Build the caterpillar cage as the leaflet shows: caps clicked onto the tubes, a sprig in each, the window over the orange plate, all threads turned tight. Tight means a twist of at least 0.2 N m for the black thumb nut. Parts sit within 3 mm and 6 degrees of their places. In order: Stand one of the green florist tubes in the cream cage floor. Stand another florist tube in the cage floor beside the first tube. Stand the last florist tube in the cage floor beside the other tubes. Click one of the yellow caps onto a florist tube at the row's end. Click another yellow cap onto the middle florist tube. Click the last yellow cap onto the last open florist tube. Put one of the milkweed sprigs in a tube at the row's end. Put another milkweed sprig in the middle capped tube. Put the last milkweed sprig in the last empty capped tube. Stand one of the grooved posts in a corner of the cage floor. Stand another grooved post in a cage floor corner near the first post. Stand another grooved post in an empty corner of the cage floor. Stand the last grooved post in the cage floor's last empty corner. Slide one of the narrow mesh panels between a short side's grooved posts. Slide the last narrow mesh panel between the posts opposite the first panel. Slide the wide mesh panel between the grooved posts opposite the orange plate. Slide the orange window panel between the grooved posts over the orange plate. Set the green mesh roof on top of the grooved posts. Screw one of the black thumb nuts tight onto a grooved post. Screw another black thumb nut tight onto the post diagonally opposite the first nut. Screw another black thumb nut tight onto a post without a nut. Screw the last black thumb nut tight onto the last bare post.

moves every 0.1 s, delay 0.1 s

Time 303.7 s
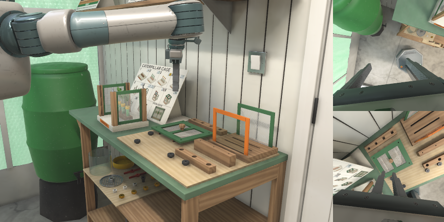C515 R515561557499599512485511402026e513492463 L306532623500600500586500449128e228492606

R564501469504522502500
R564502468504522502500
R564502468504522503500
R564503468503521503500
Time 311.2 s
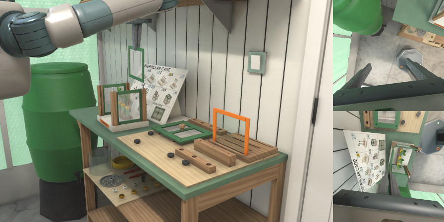C515 R461522614490597523414503449005e495471519 L306532623500600500586500449128e228492606

R498500499
hold
hold
R500499499
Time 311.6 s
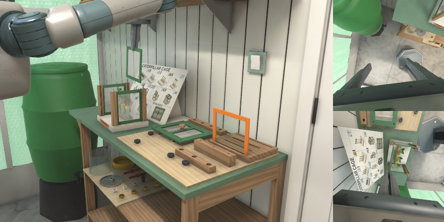C515 R460523614488597522414501449005e495471519 L306532623500600500586500449128e228492605

R501499499500500498500
R501499498502499496500
hold
R500499498502499497500
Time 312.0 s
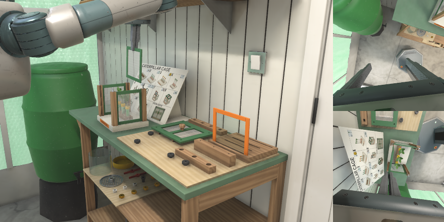C515 R460523615490597523414503449005e495470519 L306532623500600500586500449128e228492605

hold
R501499498
hold
hold
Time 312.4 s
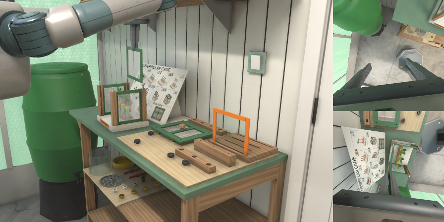C515 R460523615492597524415505448005e495470519 L306532623500600500586500449128e228492605

hold
hold
R501499497
R502499496
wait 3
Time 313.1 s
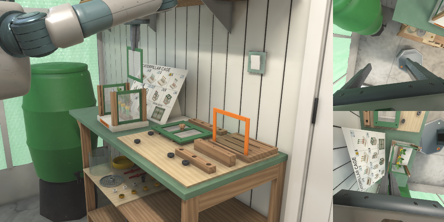C515 R460523614492597524415506448005e495470518 L306532623500600500586500449128e228492605

hold
R500500498
R500501498
R499503498
R499505498
R500506498
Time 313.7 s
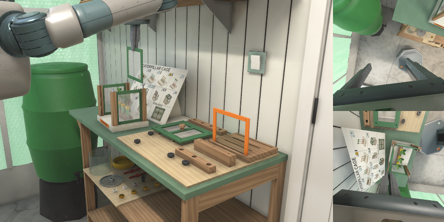C515 R460524614492597524415506448005e495471518 L306532623500600500586500449128e228492605

R500507498
R500507498
R500507499
R500506499
